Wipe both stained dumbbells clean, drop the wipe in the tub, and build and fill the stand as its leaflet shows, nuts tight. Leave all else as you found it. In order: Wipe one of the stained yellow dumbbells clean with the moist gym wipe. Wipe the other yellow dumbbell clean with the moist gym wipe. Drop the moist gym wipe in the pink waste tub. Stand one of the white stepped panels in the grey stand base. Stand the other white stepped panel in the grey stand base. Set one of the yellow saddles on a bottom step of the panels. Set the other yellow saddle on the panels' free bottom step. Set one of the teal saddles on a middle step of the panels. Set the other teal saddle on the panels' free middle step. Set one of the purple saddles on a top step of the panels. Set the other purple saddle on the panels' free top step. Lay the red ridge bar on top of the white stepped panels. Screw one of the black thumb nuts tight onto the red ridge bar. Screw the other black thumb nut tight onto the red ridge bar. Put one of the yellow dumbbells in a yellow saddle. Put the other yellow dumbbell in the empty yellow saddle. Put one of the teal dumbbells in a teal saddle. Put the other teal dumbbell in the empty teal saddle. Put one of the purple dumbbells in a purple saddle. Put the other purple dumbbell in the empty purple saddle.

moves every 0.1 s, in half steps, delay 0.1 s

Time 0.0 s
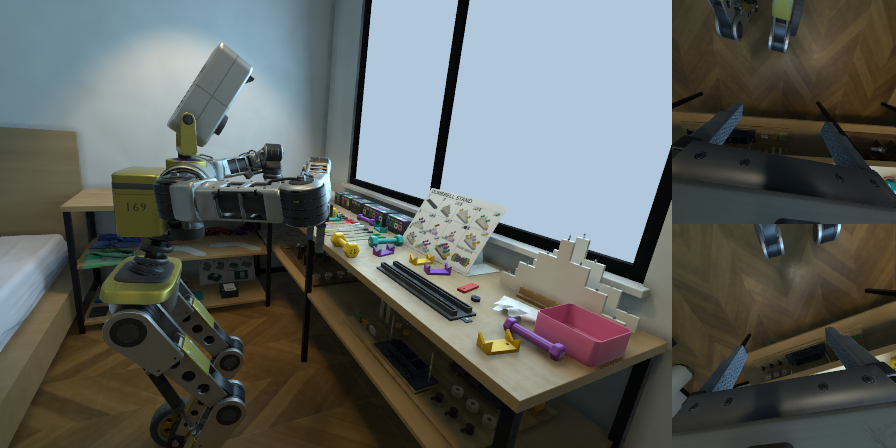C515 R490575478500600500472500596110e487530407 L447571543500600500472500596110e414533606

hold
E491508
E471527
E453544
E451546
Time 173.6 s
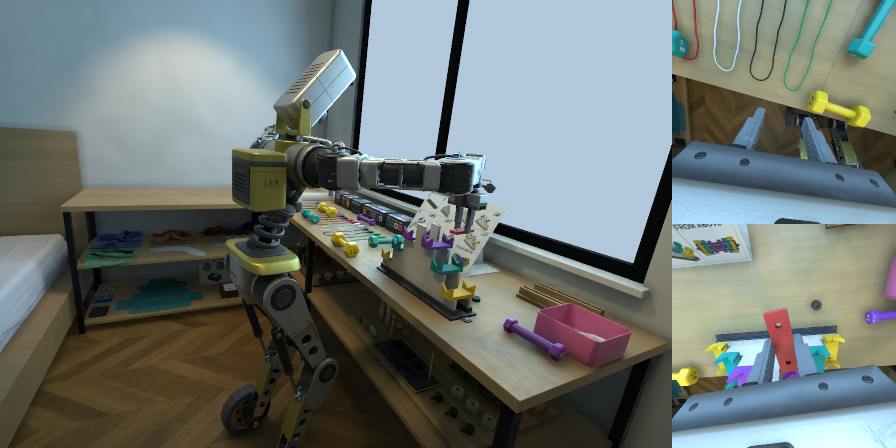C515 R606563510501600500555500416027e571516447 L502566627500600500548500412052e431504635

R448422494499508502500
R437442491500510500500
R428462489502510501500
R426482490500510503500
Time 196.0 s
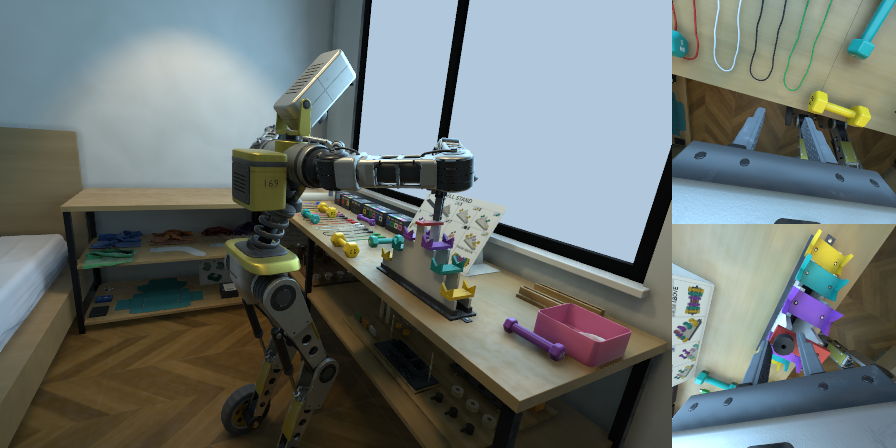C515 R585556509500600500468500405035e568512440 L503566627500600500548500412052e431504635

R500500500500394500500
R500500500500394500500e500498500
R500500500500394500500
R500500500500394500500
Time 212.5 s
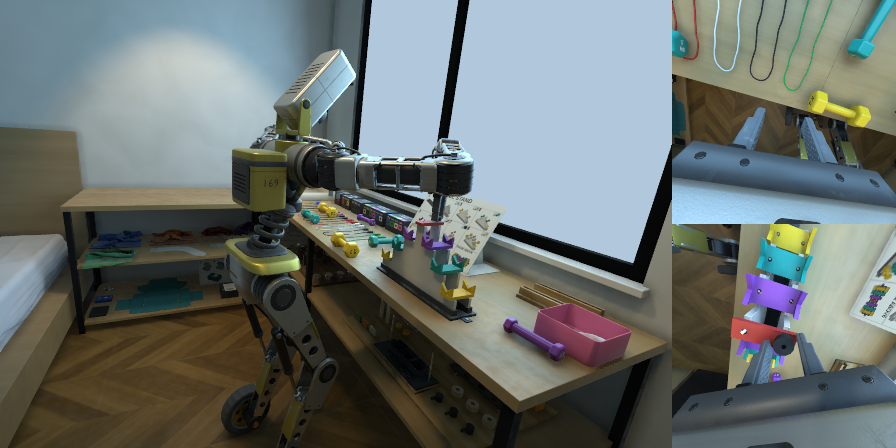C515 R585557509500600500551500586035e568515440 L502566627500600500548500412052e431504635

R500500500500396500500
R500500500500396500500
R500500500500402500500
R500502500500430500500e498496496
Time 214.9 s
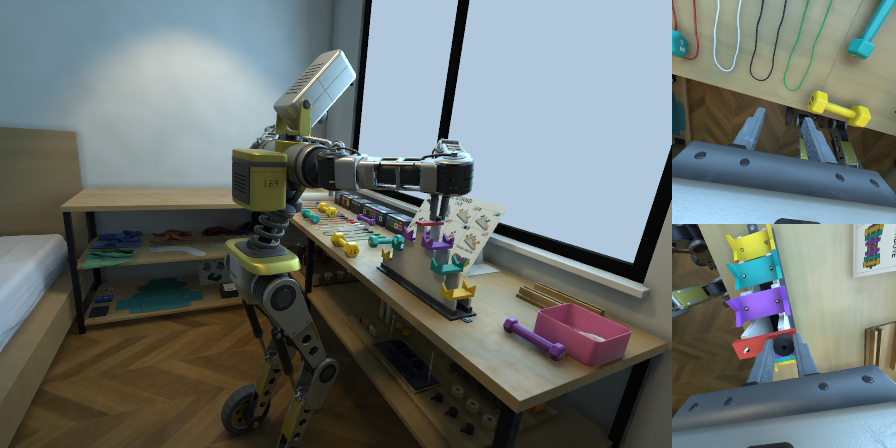C515 R585557509500600500595500531026e568515440 L503566627500600500548500412052e431504635

R500498500500608500500
R500498500500608500500
R500498500500606500500
R500498500500606500500
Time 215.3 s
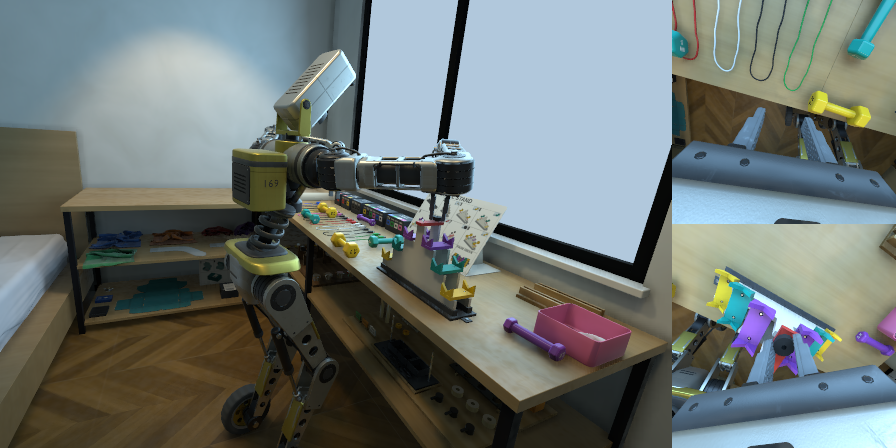C515 R585557509500600500588500452026e568514440 L503566627500600500548500412052e431504635

R500498500500608500500e498492499
R500498500500608500500
R500498500500582500500
R500498500500538500500
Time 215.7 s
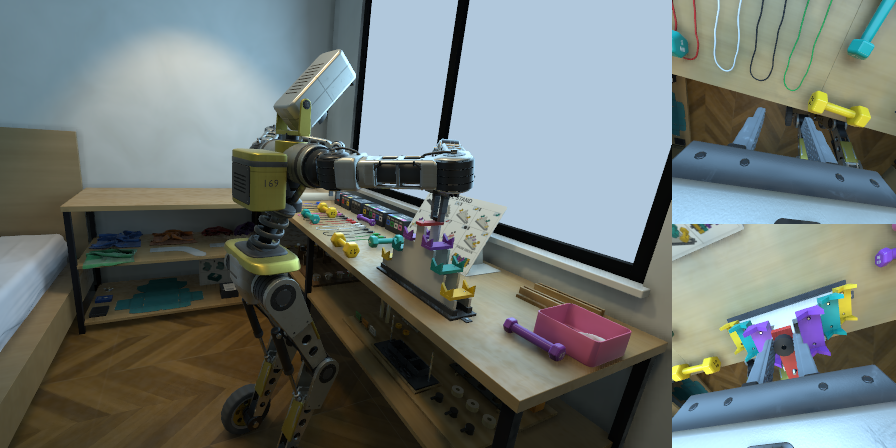C515 R585557509500600500525500403026e568513440 L503566627500600500548500412052e431504635

R500498500500510500500
hold
hold
R500498500500526500500
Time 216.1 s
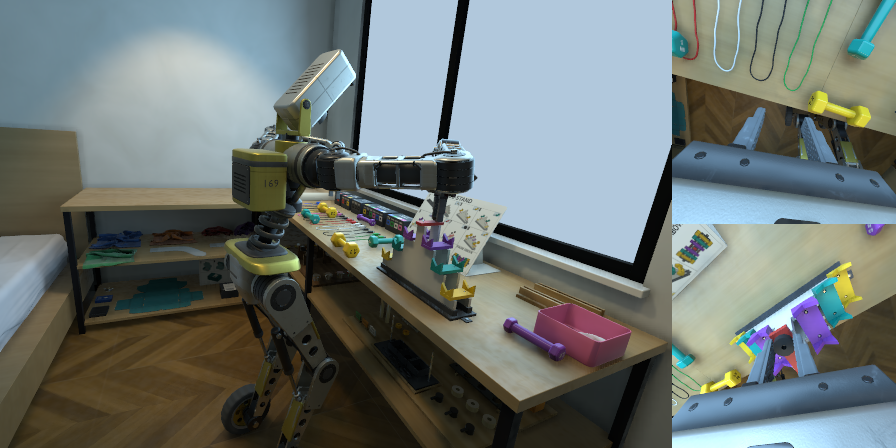C515 R585557509500600500508500400026e568513440 L503566627500600500548500412052e431504635

R500498500500552500500
R500498500500562500500
R500498500500560500500
R500498500500550500500
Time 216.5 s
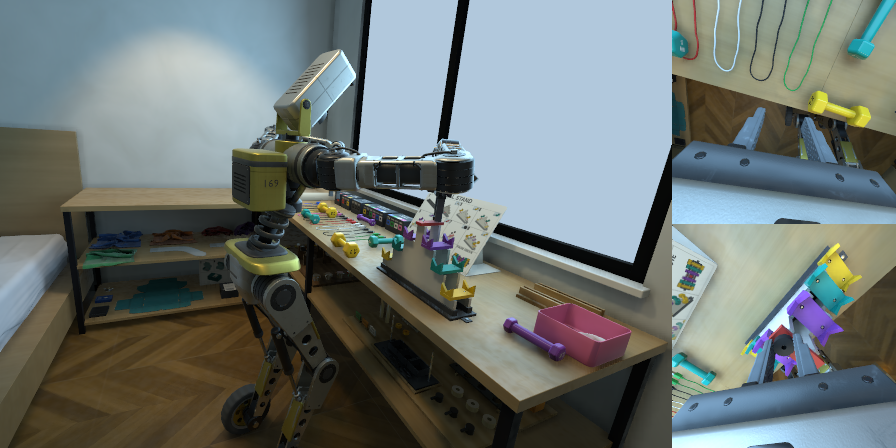C515 R585557509500600500477500403026e568513440 L503566627500600500548500412052e431504635

R498498499500540500500
R500498500500536500500
R500498500500536500500e498490499
R500498500500536500500
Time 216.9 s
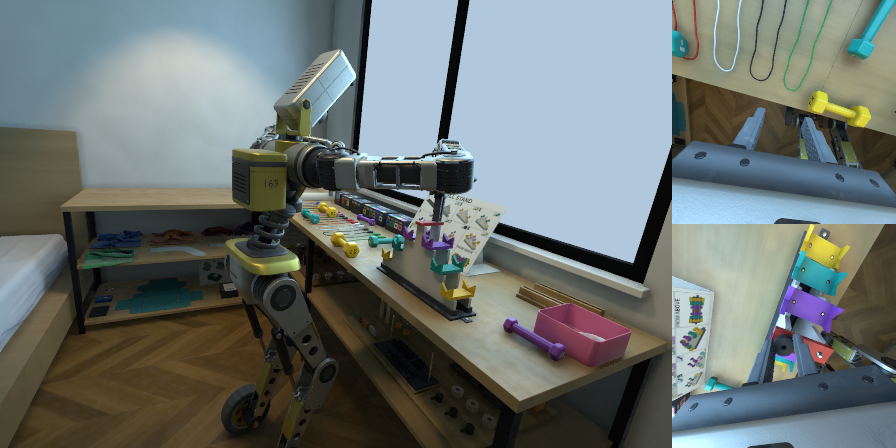C515 R585557509500600500447500415026e568513440 L503566627500600500548500412052e431504635

R500498500500536500500
R500498500500536500500
R500498500500536500500
R500498500500536500500
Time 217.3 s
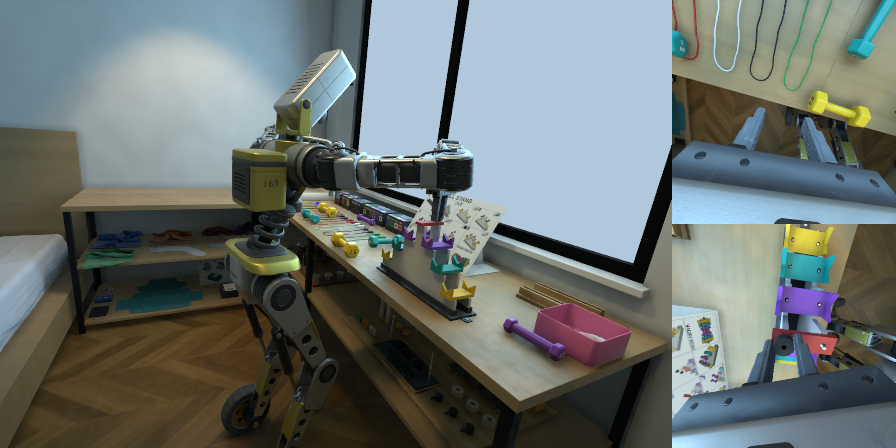C515 R585557509500600500427500432026e567512439 L503566627500600500548500412052e431504635

R500498500500538500500
R500498500500538500500
R500498500500536500500
R500498500500524500500
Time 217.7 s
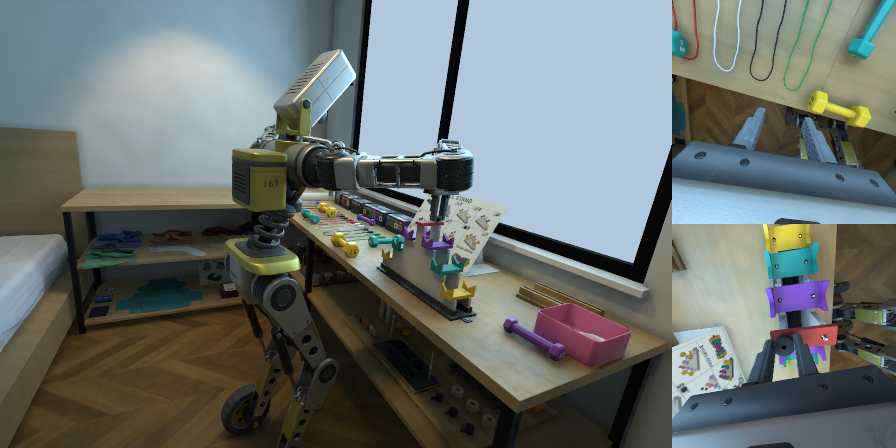C515 R585557509500600500412500452026e567512439 L503566627500600500548500412052e431504635

hold
hold
R500498500500504500510
R500498500500504500508
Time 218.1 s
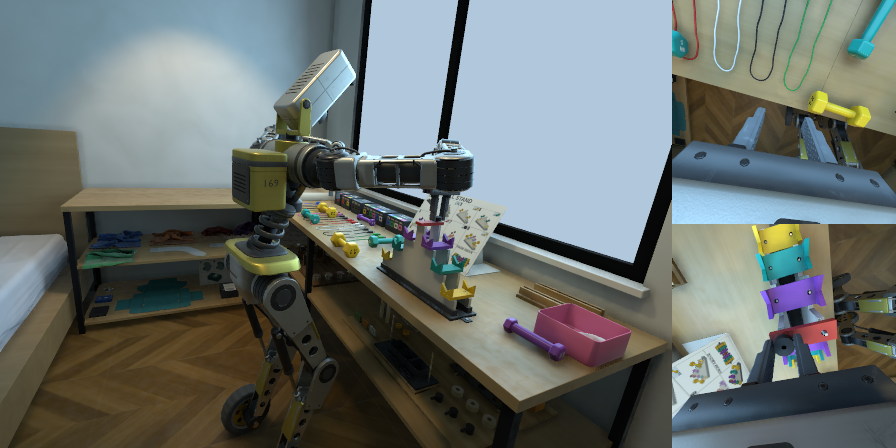C515 R585557509500600500408500460026e567512439 L503566627500600500548500412052e431504635

hold
hold
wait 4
R500502500
hold
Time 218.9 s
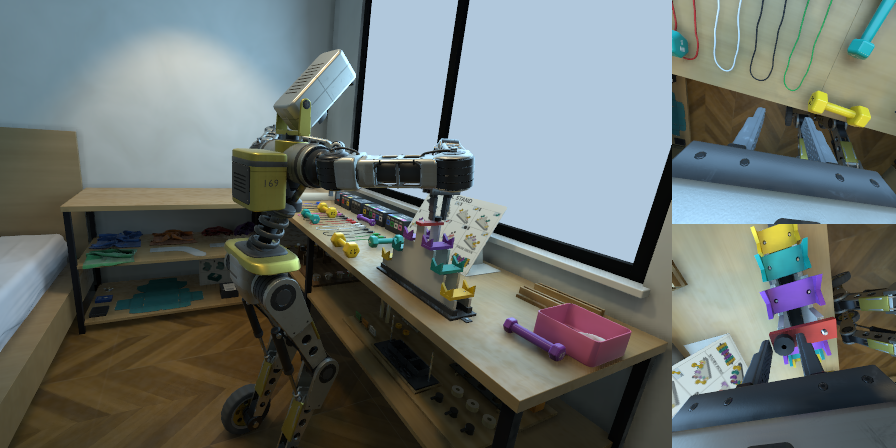C515 R585557509500600500408500462034e567512439 L503566627500600500548500412052e431504635

R500502500
hold
hold
R498480499
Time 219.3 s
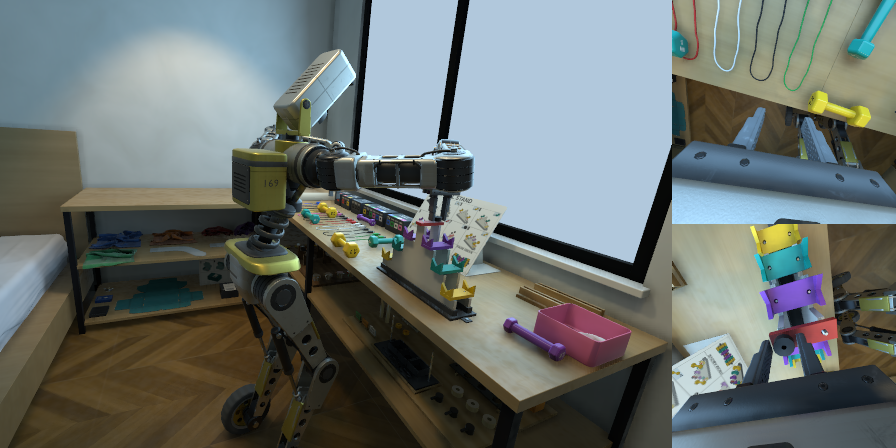C515 R585557509500600500408500462034e567512439 L503566627500600500548500412052e431504635

R500462500
R500454500
R500458500
R500474500
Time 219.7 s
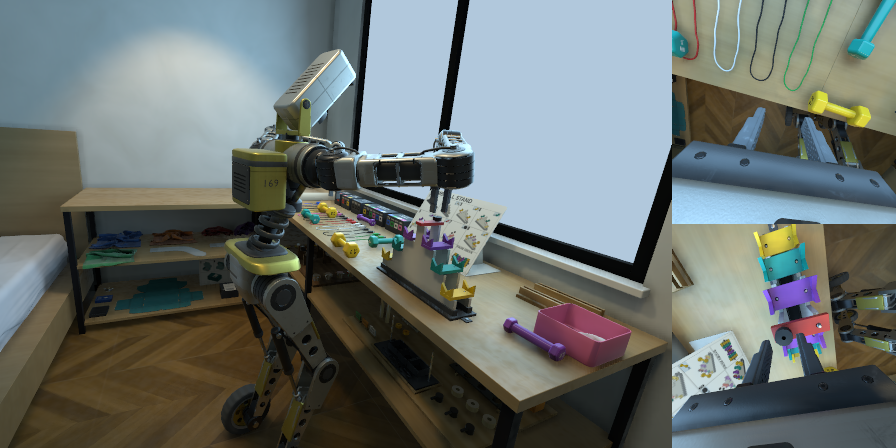C515 R585549509500600500408500462034e568511440 L503566627500600500548500412052e431504635

hold
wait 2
B500500501
B500500506
B500500513
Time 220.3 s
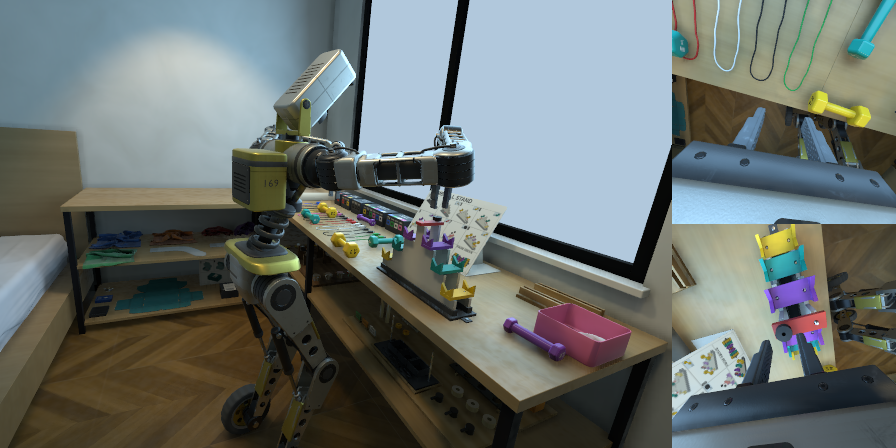C515 R585547509500600500408500462034e568510441 L502566627500600500548500412052e431504635

B500500521
R499500502 B500500527
B500500534
L499500502 B500500540
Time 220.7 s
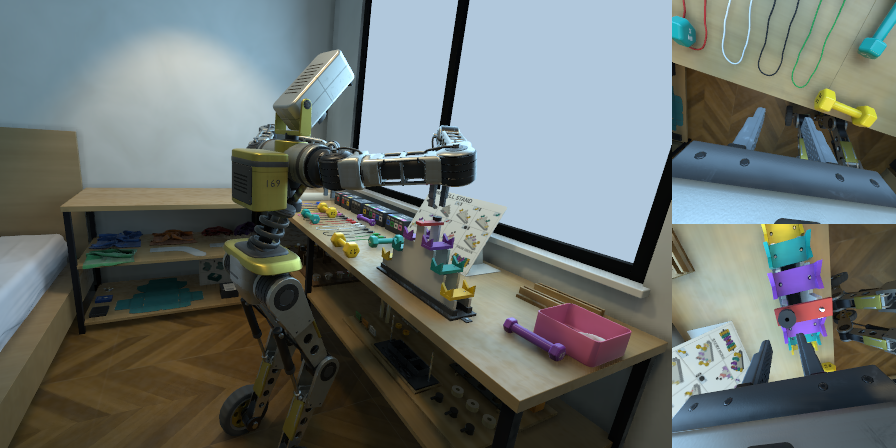C515 R585547516500600500410500456034e572510448 L495566629500600500553500415052e424504633

B500500546
B500500551
L499500499 B500500557
R500500503 B500500562
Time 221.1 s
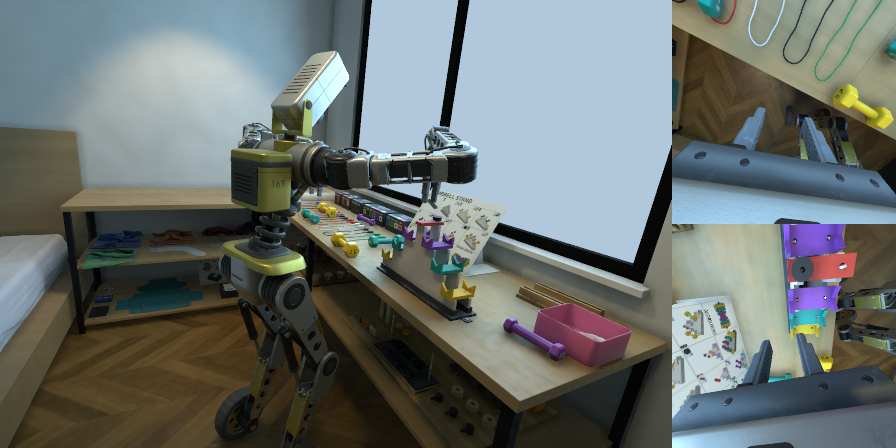C515 R583547534500600500417500444034e579510464 L478566634500600500564500423052e407504627

B500500566
R500500500500498500500 B500500569
B500500573
L498500501 B500500576
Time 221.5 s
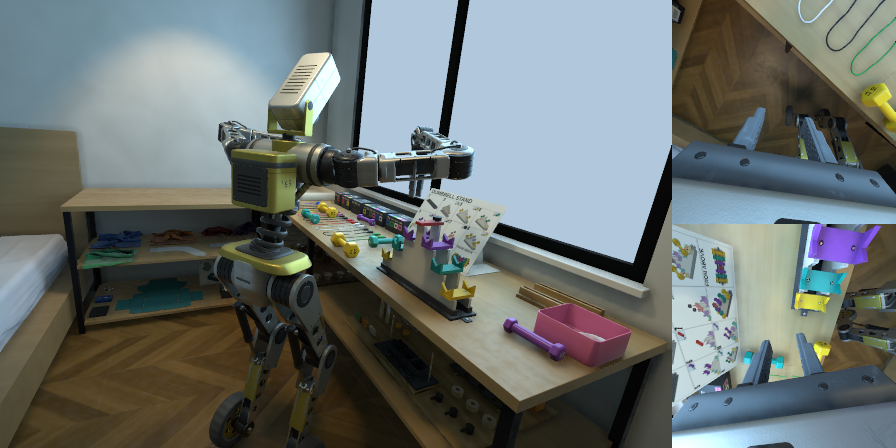C515 R575547559500600500430500428034e586510490 L453566635500600500578500438052e384504614

R498498501 L498500501 B500500579
B500500580
B500500581
R500500500 B500500582
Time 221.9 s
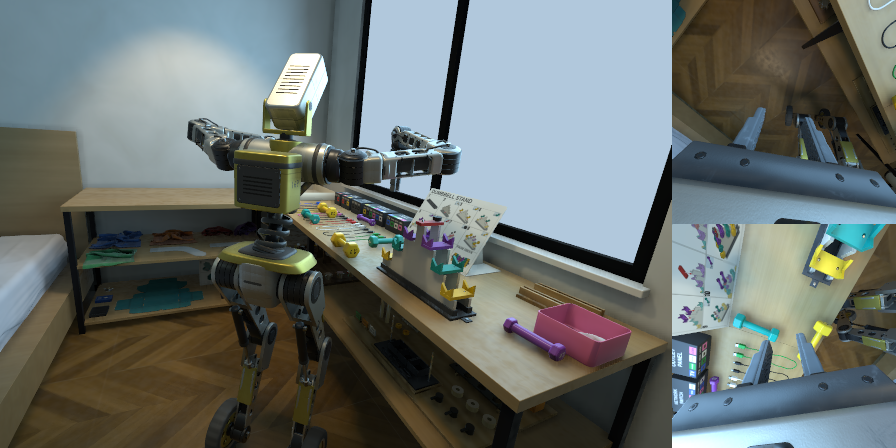C515 R560547586500600500450500413034e587509521 L423566630500600500591500459052e361504593

B500500582
B500500582
B500500580
B500500578
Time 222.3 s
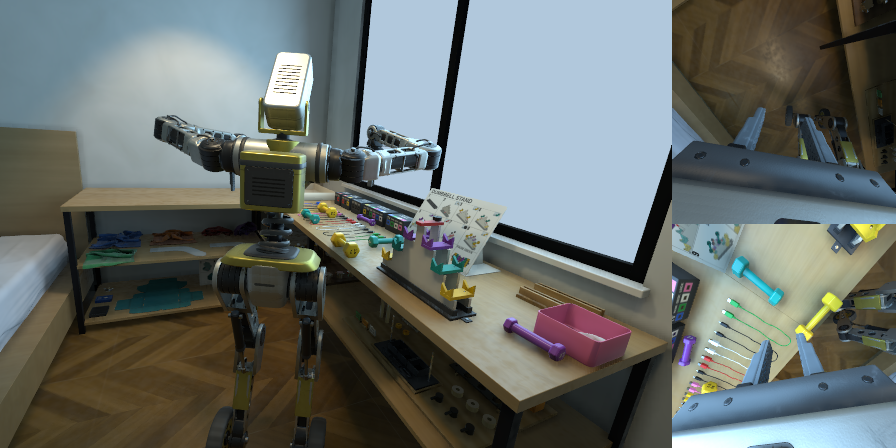C515 R537547609500600500474500404034e580509554 L393566617500600500599500483052e343504566

B500500576
B500500573
B500500570
B500500566
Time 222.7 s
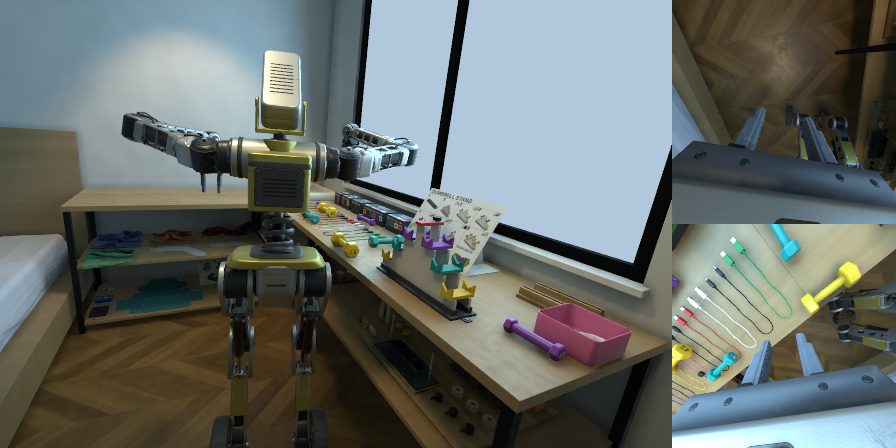C515 R512547625500600500497500400034e566509581 L370566599500600500600500507052e333504537

B500500561
B500500556
R502500501 L502500501 B500500551
B500500545
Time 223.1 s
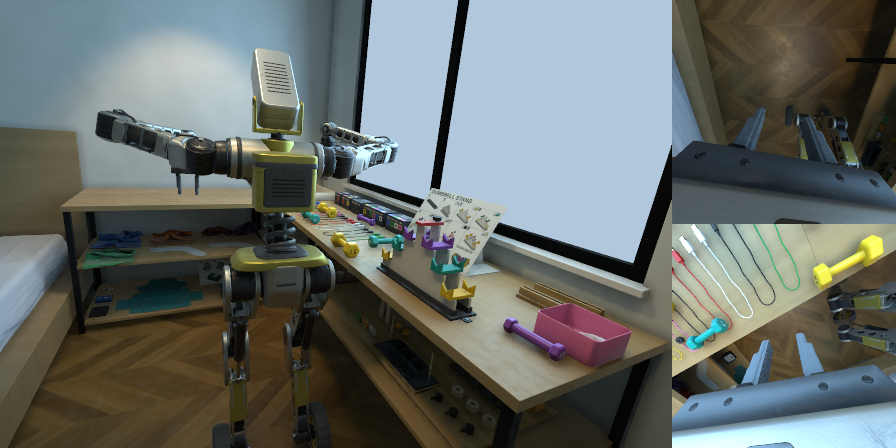C515 R489547633500600500516500401034e551509601 L355566580500600500597500526052e330504512

B500500539
B500500533
R501500498 B500500527
B500500520
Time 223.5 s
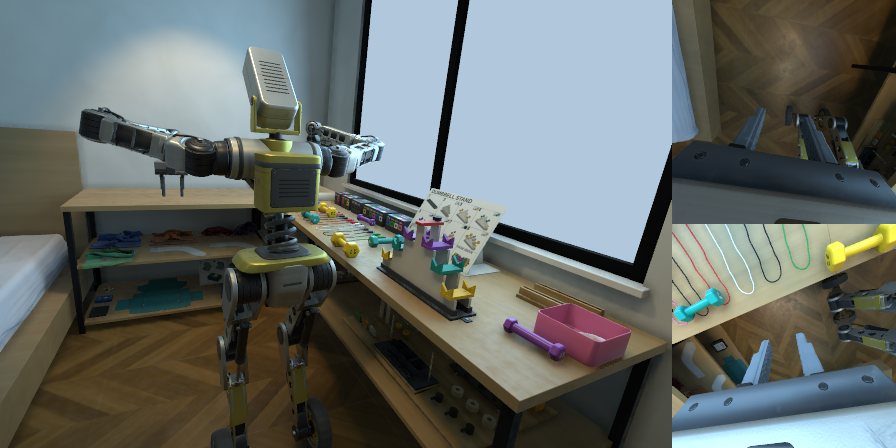C515 R473547636500600500529500404034e539509612 L347566567500600500593500538052e331504497

R502500501 B500500513
R502500501500502500500 L501500503 B500500506
hold
hold
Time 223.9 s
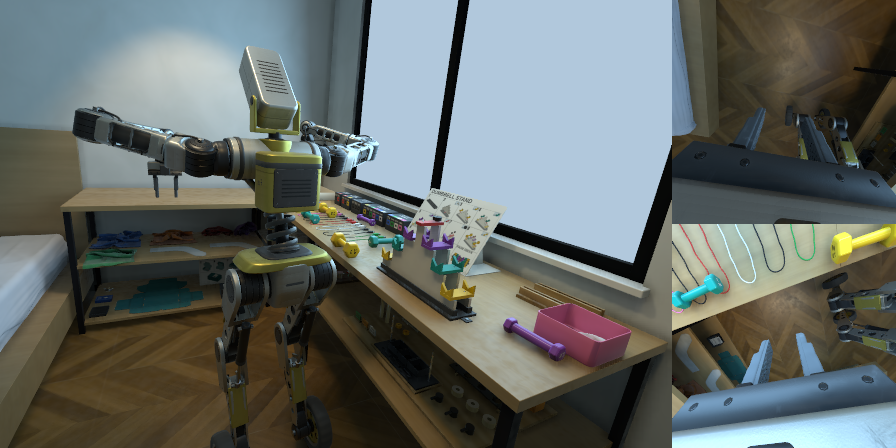C515 R468547637500600500532500405034e534510615 L345566562500600500591500542052e332504491

hold
hold
B501500499
B508500496
B519500491
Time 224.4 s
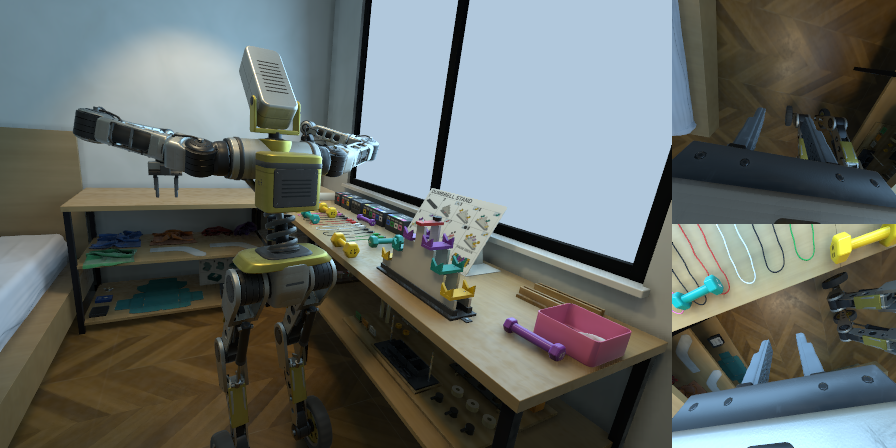C515 R468547637500600500532500405034e535510615 L345566562500600500591500542052e332504492

B531500485
B541499479
B550499474
L501500503 B556498471
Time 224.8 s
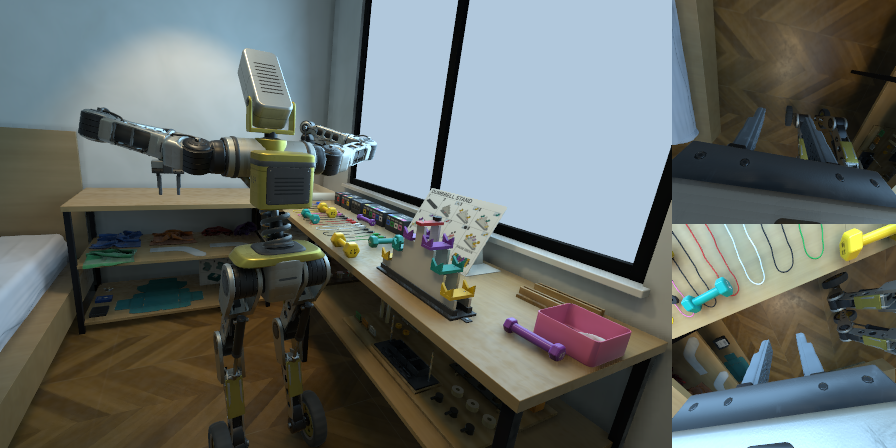C515 R467547647500600500528500404034e533510622 L341566578500600500593500538052e325504508

R501502503 B561498469
B564498468
B564498467
R500500500 B561498468
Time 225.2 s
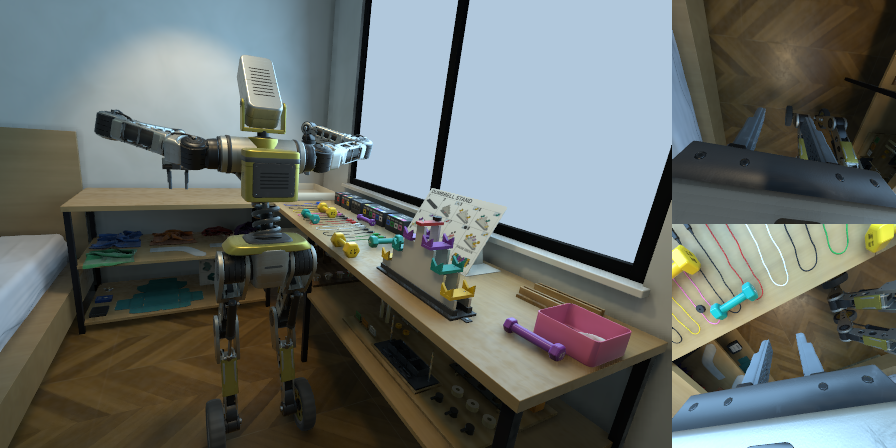C515 R467547669500600500518500402034e530510638 L334566612500600500596500529052e312504544

B557499470
B551499474
B543499478
B534499483
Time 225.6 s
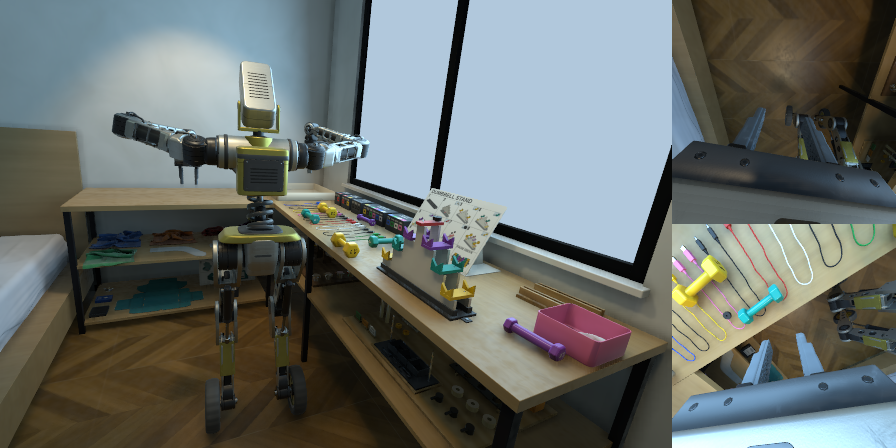C515 R469547690500600500509500400034e528510653 L331566646500600500598500520052e302504580

R499498497 B523499488
B511500494
hold
L499498496
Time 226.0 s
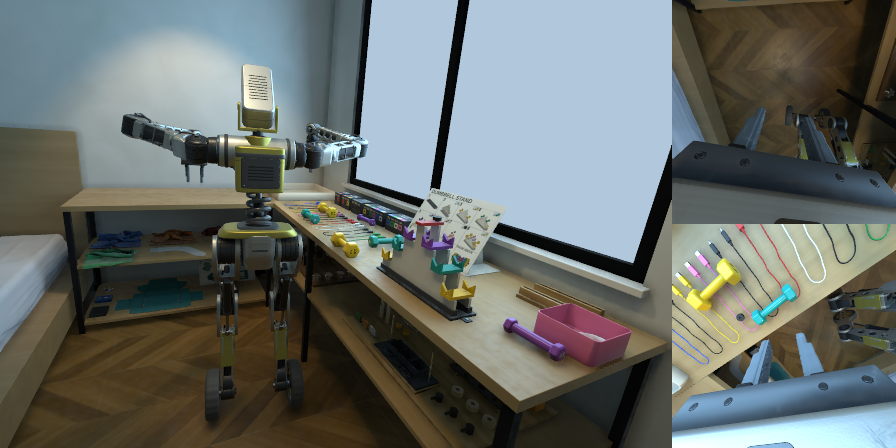C515 R470547699500600499505499400034e528510660 L331566660500600500599500516052e300504595

hold
hold
hold
L500500500
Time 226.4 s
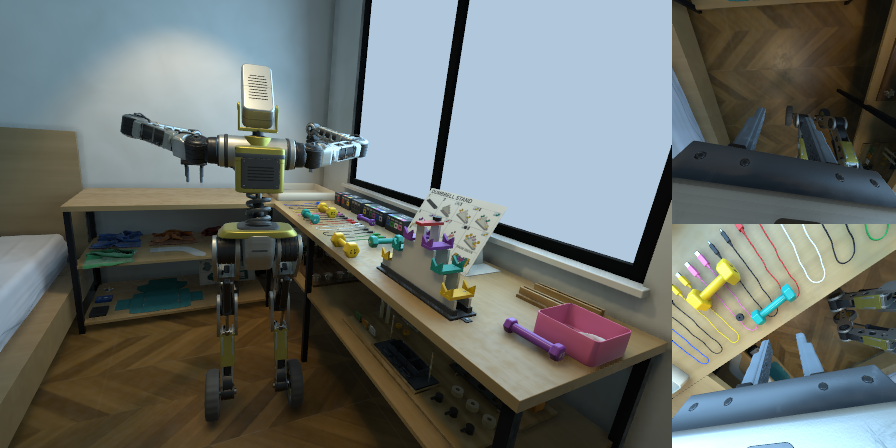C515 R470547698500600500505500400034e528510659 L331566659500600500599500516052e300504595

hold
hold
R500510506500494500500
R500520515500486500503
R497532524500476500500
